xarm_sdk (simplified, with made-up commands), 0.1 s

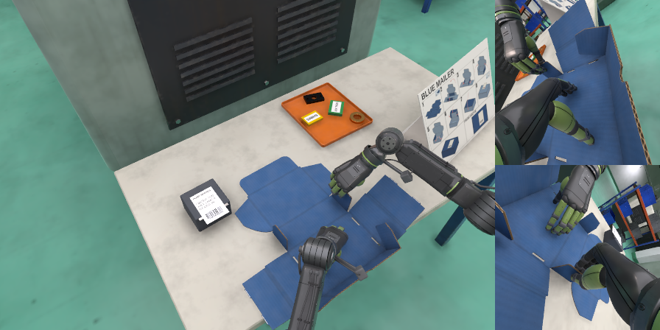R 639 -123 62, 22 1 -97, -2 100 0, 0, tips 14 41 125, 19 53 125, 3 53 126, -13 53 122, -28 50 110. L 513 14 14, 3 -3 -100, -42 91 -4, 96, tips 15 13 123, 21 -106 124, 4 -107 125, -13 -107 122, -28 -105 102. Base. Camera 223 414 989, 56 -29 -77, -52 -85 -6
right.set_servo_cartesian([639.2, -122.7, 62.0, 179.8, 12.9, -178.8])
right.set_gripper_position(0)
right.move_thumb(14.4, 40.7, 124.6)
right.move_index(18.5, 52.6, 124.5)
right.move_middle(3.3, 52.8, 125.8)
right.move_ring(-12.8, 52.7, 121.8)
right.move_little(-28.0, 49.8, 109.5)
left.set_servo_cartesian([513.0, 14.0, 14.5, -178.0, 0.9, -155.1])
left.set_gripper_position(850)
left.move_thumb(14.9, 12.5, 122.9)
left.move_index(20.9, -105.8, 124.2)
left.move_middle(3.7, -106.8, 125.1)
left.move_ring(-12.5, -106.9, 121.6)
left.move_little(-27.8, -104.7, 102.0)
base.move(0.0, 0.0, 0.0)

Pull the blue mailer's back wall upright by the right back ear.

right.set_servo_cartesian([620.5, -121.5, 67.7, 179.4, 15.6, -179.3])
right.set_gripper_position(2)
right.move_thumb(17.4, 66.7, 112.6)
right.move_index(19.5, 41.6, 119.5)
right.move_middle(4.3, 42.8, 120.8)
right.move_ring(-11.6, 48.0, 119.6)
right.move_little(-28.0, 50.4, 109.6)
left.set_servo_cartesian([513.6, 15.3, 0.4, -179.4, 0.4, -154.9])
left.set_gripper_position(792)
left.move_thumb(17.6, 6.6, 124.8)
left.move_index(20.8, -105.9, 124.4)
left.move_middle(1.1, -109.8, 125.6)
left.move_ring(-12.5, -107.3, 121.7)
left.move_little(-27.7, -104.8, 102.1)
base.move(0.1, 0.0, 0.0)
